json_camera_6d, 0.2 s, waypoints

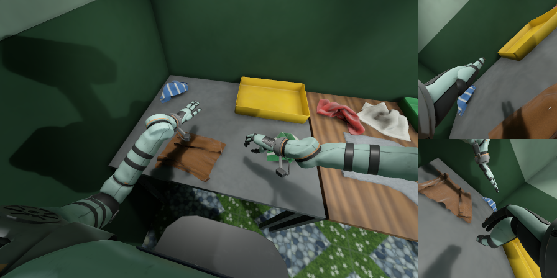R 163 33 598, -24 33 91, -67 -73 9, 19, tips 12 24 104, 18 55 106, 4 55 105. L -74 -74 658, 24 27 93, -28 94 -20, 25, tips 47 -87 62, 22 -121 81, 4 -129 86. Base. Head 14 49. Camera 1381, -3 -58 -81
{"right": {"position": [0.163, 0.033, 0.598], "rotation": [-0.698, 0.594, -0.401, -0.674, -0.734, 0.085], "gripper": 0.019, "thumb": [0.012, 0.024, 0.104], "index": [0.018, 0.055, 0.106], "middle": [0.004, 0.055, 0.105]}, "left": {"position": [-0.074, -0.074, 0.658], "rotation": [0.930, 0.213, -0.299, -0.280, 0.938, -0.204], "gripper": 0.025, "thumb": [0.047, -0.087, 0.062], "index": [0.022, -0.121, 0.081], "middle": [0.004, -0.129, 0.086]}, "base": [0.000, 0.000, 0.000], "head": [0.250, 0.848]}

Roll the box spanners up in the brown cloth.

{"right": {"position": [0.162, 0.033, 0.599], "rotation": [-0.698, 0.593, -0.401, -0.673, -0.735, 0.085], "gripper": 0.018, "thumb": [0.012, 0.024, 0.104], "index": [0.018, 0.055, 0.106], "middle": [0.004, 0.054, 0.105]}, "left": {"position": [-0.068, -0.068, 0.666], "rotation": [0.932, 0.207, -0.296, -0.274, 0.940, -0.205], "gripper": 0.025, "thumb": [0.047, -0.087, 0.062], "index": [0.023, -0.120, 0.082], "middle": [0.004, -0.129, 0.085]}, "base": [0.000, 0.000, 0.000], "head": [0.248, 0.848]}
